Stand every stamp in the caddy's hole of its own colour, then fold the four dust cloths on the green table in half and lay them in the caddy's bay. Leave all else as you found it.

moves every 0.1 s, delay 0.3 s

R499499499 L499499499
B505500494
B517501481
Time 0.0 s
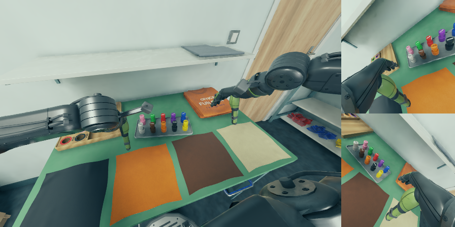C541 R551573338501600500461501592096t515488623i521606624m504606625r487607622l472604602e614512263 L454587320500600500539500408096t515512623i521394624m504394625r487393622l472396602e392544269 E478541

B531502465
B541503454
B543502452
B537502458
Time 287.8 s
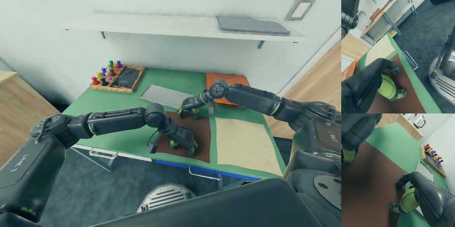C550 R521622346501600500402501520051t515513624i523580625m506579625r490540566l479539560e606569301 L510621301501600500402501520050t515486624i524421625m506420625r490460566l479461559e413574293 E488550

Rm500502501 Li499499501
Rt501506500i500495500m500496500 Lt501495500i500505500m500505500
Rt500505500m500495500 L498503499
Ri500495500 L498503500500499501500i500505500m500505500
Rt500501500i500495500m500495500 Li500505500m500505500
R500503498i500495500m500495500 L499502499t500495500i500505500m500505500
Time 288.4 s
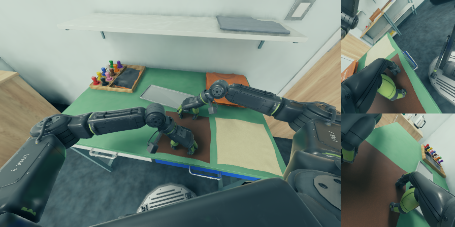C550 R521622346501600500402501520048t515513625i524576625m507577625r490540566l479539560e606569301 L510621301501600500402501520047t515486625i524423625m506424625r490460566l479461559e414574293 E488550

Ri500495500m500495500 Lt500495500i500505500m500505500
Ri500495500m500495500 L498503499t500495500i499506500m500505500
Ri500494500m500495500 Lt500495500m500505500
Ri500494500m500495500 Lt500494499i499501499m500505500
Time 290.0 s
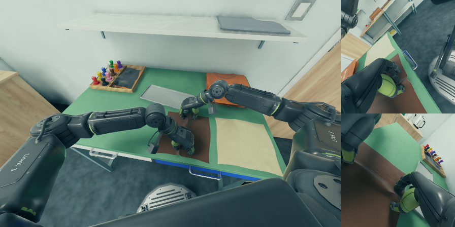C550 R521622346501600500402501520028t515517624i524564625m506557625r490540566l479539559e607569301 L510621301500600501402500520023t515474624i524424625m506449625r490460566l479461559e414574293 E488550

R499501499t502521492i499490497m500489496r500500497l501501497 Lt503472491i499513498m499511493r500500497l500500497
R500502499t501521491i499489496m500489495r500500497 Lt504465485i498519496m498515490l501500497
Rt501523490i498487496m500488495r500500497l500500498 Lt504471486i499517495m500516490r500500497
R500503499t501524489i497486495m500487494r500500497l500500498 Li499510497m500517490r500500497l501499498
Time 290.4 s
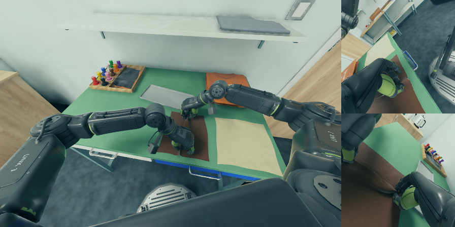C550 R520622346501600500402501520000t518538620i522553622m504547621r490540562l479539556e606569301 L510621301500600500402500520009t515464622i523429625m505453624r490460565l479461558e414574293 E488550

Rt501525488i496485494m499486493l500500498 Lt500478489m498518490l500500498
Rt501527487i496484494m498486492r500501498l500501498 Lt499481490i499509498m498514492r500500497l500500498
Rt501528487i498483493m498486492 Lt499480490l500500498
Ri499483493l500501499 Lt499479489i499511497r500500497l500499498
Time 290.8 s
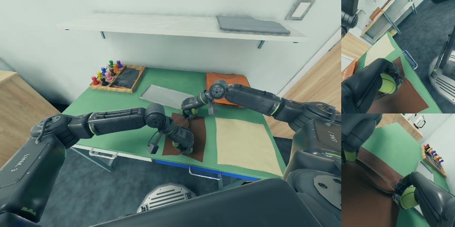C550 R520622346501600500402501520000t519538621i521552623m505544622r491540558l479540553e606569301 L510622301500600501402500520000t520453619i522439622m506457623r491460561l479460555e414574293 E488550

Rt499530485i496483492r499501499l500501499 Lt499478489l500499498
Rt499531485i496482492 Lt499478488i499511496r499499498
Rr499501499 Lt499477488i499512496l500499499
R501503499i496482492r500502499 L499501498499500500500l500499499
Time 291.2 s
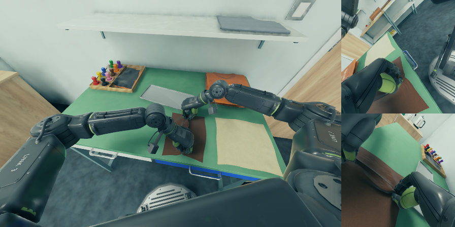C550 R520622346501600500402501520000t521537622i522551624m505540621r490541557l479541551e606569301 L510621301500600501402500520000t521453620i523439623m506457623r491460558l479460552e414574293 E488550

R501501498t499532484i496482491 L499498498t499477487r500499499
R501497498i495481491 L499495498499500500500l500499499
R500492498500501500500t499533484 L499491498i498513495r500498499
R500487498501502502500 L499487498500499498500
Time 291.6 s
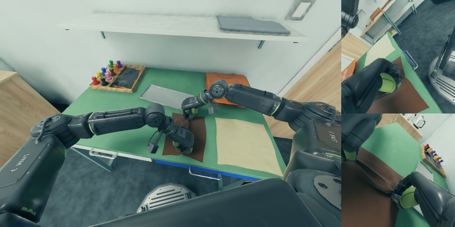C550 R520622346501600500402501520000t521536623i523550625m505540621r490543556l478541551e606569301 L510621301500600500402500520000t521453620i523439624m506457624r490459557l478459551e414574293 E488550

R500483498501502503500 L498484498499499497500
R500481498501502503500t499533483 L498482499499499496500
R500481498501503504500i495480490 L499481499499498496500
R500481498501503505500 L499481499499497495500
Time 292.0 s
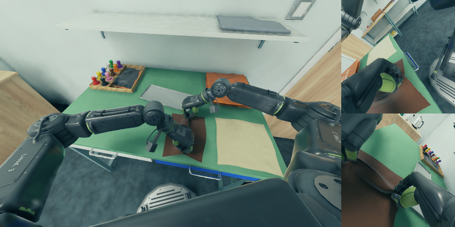C550 R521618345499600500402499522000t521537623i523551626m505540621r490543556l478541551e607568300 L510617300502600499402502519000t521453620i523439624m506457623r490457556l478458551e413573293 E488550

R500481498502504506500 L498482499499497494500
R500480499502505507500 L498482499499497493500
R501481498502506508500 L498482499499497492500
R501481498503506509500 L498482499499497491500
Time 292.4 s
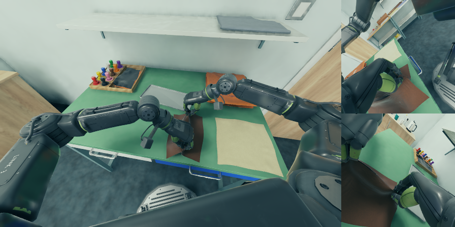C550 R521610345492600502404492526000t522537623i523551626m505540621r490543556l478541551e610565298 L510609300509600498402509516000t521453620i523439624m506458623r490457556l478458551e410572292 E488550

R501481498504507510500 L497482499499496490500
R501481498504508510500 L497483498498495489500
R501482498505508510500 L497483498498495488500
R501484497505507510500 L498484499499496489500
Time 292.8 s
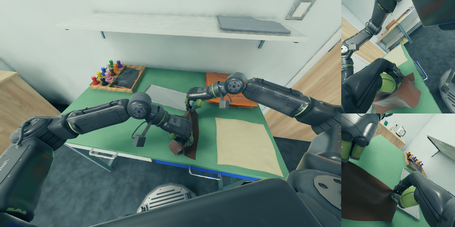C550 R521601345478597508409477535000t522537623i523551626m505540621r490543556l478541551e616563291 L510601300523597497403524510000t521453620i523439624m506458623r490457556l478458551e404573288 E488550

R501486497505506509500 L498487499500496490500e490505491
R501489498504506508500 L498490499500496492500
R500492498503505506500 L498493498500498494500
R499494499i494479490 L499495499500499496500
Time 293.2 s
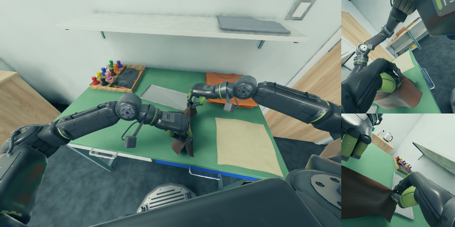C550 R521594345466592519418461543000t522538623i524551626m505540621r490543556l478541551e620560284 L510594301539592498408539503000t521453620i523439624m506458623r490457556l478458551e399576284 E488550

R499497499501501501500
hold
R500500499
hold
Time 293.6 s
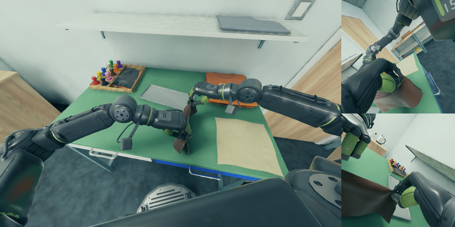C550 R521592345462590523423455545000t522537623i524551626m505539621r490543556l478541551e622559282 L510592301545589499411545501000t521453620i523439624m506458623r490457556l478458551e397578282 E488550

hold
hold
hold
hold
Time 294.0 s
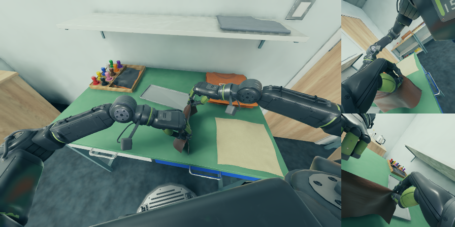C550 R521592345462589523423455545000t522537623i524551626m505539621r490543556l478541551e622559282 L510592301545589499411545501000t521453620i523439624m506458623r490457556l478458551e397578282 E488550

hold
hold
R501498502 L501499502500500499500
R502498506 L502499506
R504498511500500501500 L504499510
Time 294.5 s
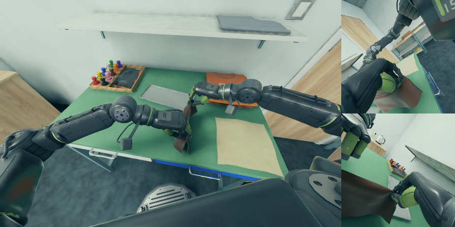C550 R521592345462590523423455545000t522537623i524551626m505539621r490543556l478541551e622559282 L510592301545589499411545501000t521453620i523439624m506458623r490457556l478458551e397578282 E488550

R506498515 L505498514
R508498519 L507498519500499499500
R509498522501500500500 L508498522
R511497526 L509498525
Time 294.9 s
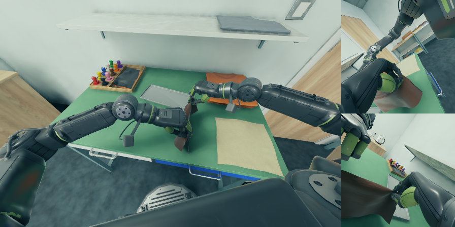C550 R522592348461589523423455545000t522537623i524551626m505539621r490543556l478541551e621559282 L511592303545589499411545501000t521453620i523439624m506458623r490457556l478458551e399578283 E488550

R512497529501500501500 L510498528501500499500
R512497530e493504511 L511498529
R512497530501501501500 L511498529500500499500
R512496529 L511497529500500498500
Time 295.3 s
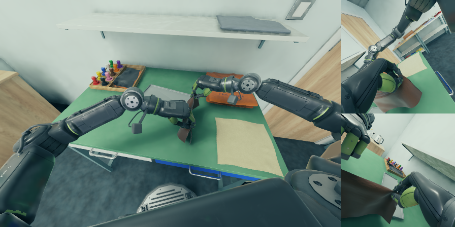C550 R527591358461589523423454545000t522537623i524551626m505539621r490543556l478541551e620561285 L514591313546589499411546500000t521453620i523439624m506458623r490457556l478458551e405579287 E488550

R512496529 L511498529
R513496529501500500500 L511498529
R513497529502500501500 L511497529501499499500e524493511
R511497527 L510498527
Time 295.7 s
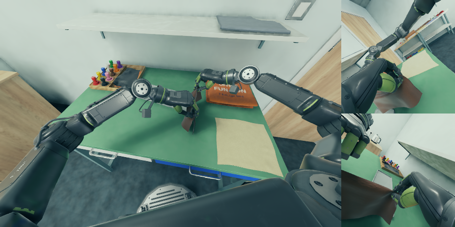C550 R532591372459588523424453545000t522537623i524551626m505539621r490543556l478541551e615565292 L520591328548588499412548501000t521453620i523439624m506458623r490457556l478458551e417579292 E488550

R509497524 L508499523
R508496520 L506498519500500499500
R507497516501501500500 L505497516
R505497512 L504498512
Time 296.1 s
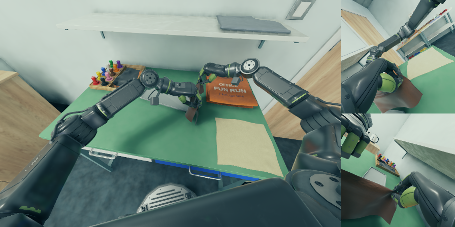C550 R537590385458587524424451544000t522537623i524551626m505539621r490543556l478541551e609567298 L525591341549587499413549501000t521453620i523439624m506458623r490457556l478458551e427577296 E488550

R503498508 L503499507
R501498503 L501499503
R500498500500500500500
hold
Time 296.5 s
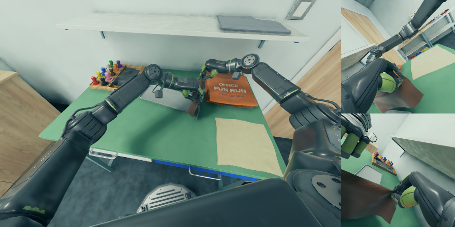C550 R540590392458587525425451544000t522537623i524551626m505539621r490543556l478541551e605568301 L527591347550587499413550501000t521453620i523439624m506457623r490457556l478458551e433575298 E488550

hold
hold
hold
hold
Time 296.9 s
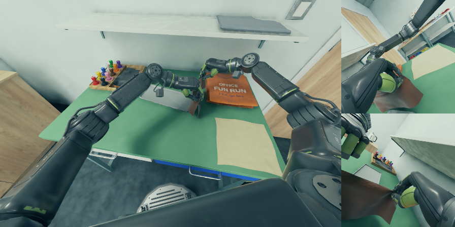C550 R540590392457587525425451544000t522537623i524551626m505539621r490543556l478541551e605568302 L527591348550587499413550501000t521453620i523439624m506457623r490457556l478458551e433575298 E488550

hold
hold
hold
B504503500
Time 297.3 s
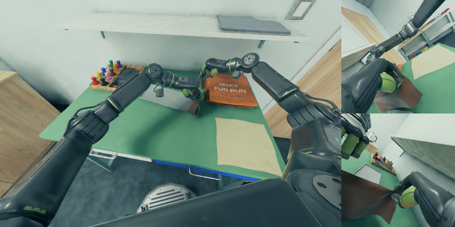C550 R540590392457587525425451544000t522537623i524551626m505539621r490543556l478541551e605568302 L527591348550587499413550501000t521453620i523439624m506457623r490457556l478458551e433575298 E488550

B512508501
B521513502
R496500502500500500500 B529518503
B536524504
L499499500 B542528505
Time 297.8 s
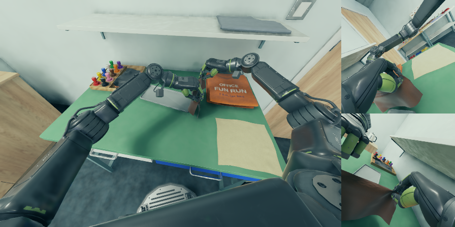C550 R540589393457587525425450544000t522537623i524551626m505539621r490543556l478541551e602568304 L527590349549587499413549501000t521453620i523439624m506457623r490457556l478458551e431575300 E488550

B547531505
B551534506
B555536506
B556537506
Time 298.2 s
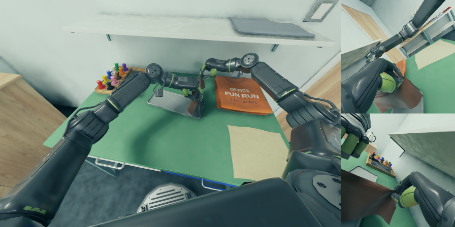C550 R540590393457587525425450544000t522537623i524551626m505539621r490543556l478541551e602568305 L527591349550587499413550501000t521453620i523439624m506458623r490457556l478458551e430575300 E488550

B557537506
B556537506
B554535506
B550533505
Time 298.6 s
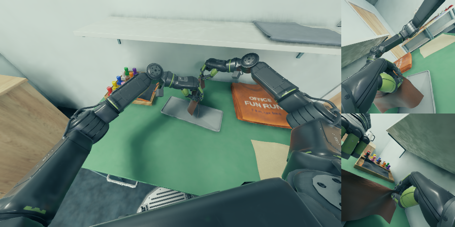C550 R540590392457587525425450544000t522537623i524551626m505539621r490543556l478541551e602568304 L527591348550587499413550501000t521453620i523439624m506458623r490457556l478458551e430575300 E488550

B546530505
B540526504
B533521504
B526517503
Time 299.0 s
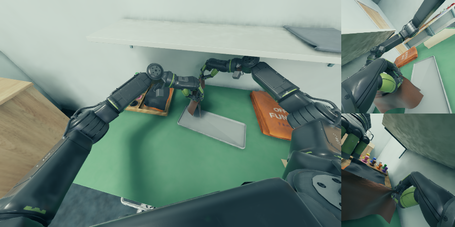C550 R541590392457587525425451544000t522537623i524551626m505539621r490543556l478541551e604568303 L528591348550587499413550501000t521453620i523439624m506458623r490457556l478458551e432575299 E488550

B518512502
B510506501
hold
hold
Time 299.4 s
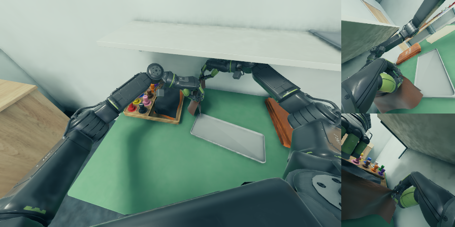C550 R541590392457587525425450544000t522537623i524551626m505539621r490543556l478541551e606568301 L528591348550587499413550501000t521453620i523439624m506458623r490457556l478458551e433575298 E488550

hold
hold
hold
hold
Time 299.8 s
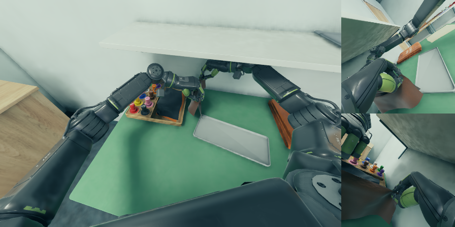C550 R541590392457587525425450544000t522537623i524551626m505539621r490543556l478541551e605568301 L528590348550587499413550501000t521453620i523439624m506458623r490457556l478458551e433575298 E488550

hold
hold
hold
L499499499
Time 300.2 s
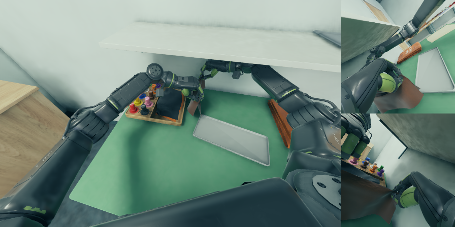C550 R541590392457587525425450544000t522537623i524551626m505539621r490543556l478541551e605568301 L527591348550587499413550501000t521453620i523439624m506458623r490457556l478458551e433575298 E488550

hold
hold
hold
hold
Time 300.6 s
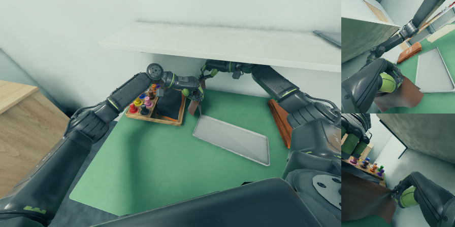C550 R541590392457587525425450544000t522537623i524551626m505539621r490543556l478541551e605568301 L527591348550587499413550501000t521453620i523439624m506458623r490457556l478458551e433575298 E488550

hold
hold
hold
hold
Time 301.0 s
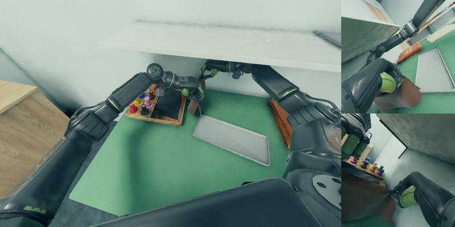C550 R541590392457587525425450544000t522537623i524551626m505539621r490543556l478541551e605568301 L527591348550587499413550501000t521453620i523439624m506458623r490457556l478458551e433575298 E488550

hold
hold
hold
hold
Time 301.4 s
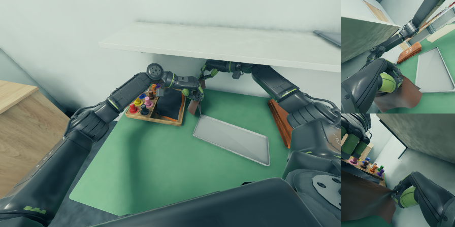C550 R541590392457587525425450544000t522537623i524551626m505539621r490543556l478541551e605568301 L527591348550587499413550501000t521453620i523439624m506458623r490457556l478458551e433575298 E488550

R498501498 L498501497
R497503496500500499500 L498503496501499501500
R495506495499500498500 L497506495501499502500
R494508495499500498500 L495508494500500503500
R492510495499499498500 L493511494500500504500
